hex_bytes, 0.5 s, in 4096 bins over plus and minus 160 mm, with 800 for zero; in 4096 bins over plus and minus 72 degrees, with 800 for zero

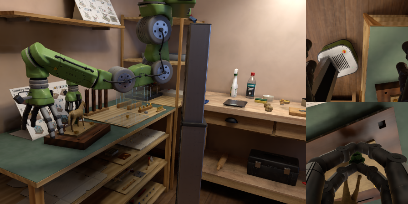R -449 432 1417, 0 100 3, 58 -3 81, 0, tips 18 -6 146, 18 7 147, -18 6 147, -18 -6 147. L -380 311 834, 0 100 0, -88 0 48, 126, tips 18 74 147, 18 -74 147, -18 -74 147, -18 74 147. Base. Camera 1356, 1 23 97, 100 -4 0

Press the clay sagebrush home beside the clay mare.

7F8803893800800800FFF8007F27F78008008008008008008008008007FE7FC7FE800800800000800800800800800800800800800800800800800800800
